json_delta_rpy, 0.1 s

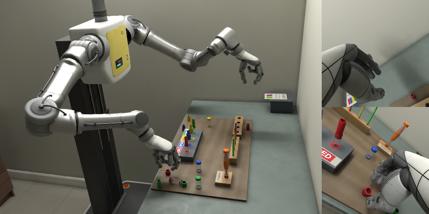R 433 -379 56, 0 0 -100, 100 -1 0, 37, tips 14 24 134, 25 77 135, 7 78 136, -11 43 71. L 740 61 257, 0 0 -100, -100 0 0, 30, tips 15 -28 134, 26 -73 135, 7 -74 135, -11 -44 71. Camera 770 -1354 793, -30 86 -42, 95 28 -10

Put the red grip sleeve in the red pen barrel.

{"right": {"position": {"x": 0.2, "y": 0.0, "z": -4.1}, "grip": 0.32, "thumb": {"thumb_x": 0.3, "thumb_y": 2.4, "thumb_z": 0.0}, "index": {"index_x": 0.0, "index_y": -2.4, "index_z": 0.0}, "middle": {"middle_x": 0.0, "middle_y": -3.0, "middle_z": 0.0}}, "left": {"grip": 0.28}}
